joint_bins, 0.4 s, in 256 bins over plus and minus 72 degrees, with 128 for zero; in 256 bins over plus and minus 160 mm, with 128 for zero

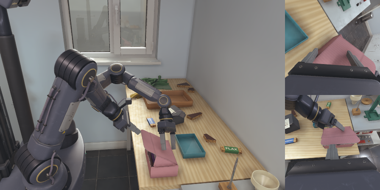R joints -37 33 16 122 -89 54 119, 426 16 173, 70 -4 -71, -5 -100 0, 0. L joints 16 65 45 73 -25 52 -19, 575 -16 88, -3 -65 -76, -66 -56 50, 97. Torso joints 533. Base. Camera 287 -776 736, 18 89 -42, 98 -18 3

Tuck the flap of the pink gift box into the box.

128 128 128 128 128 128 128 0 128 128 128 128 128 128 128 226 128 128 128 128
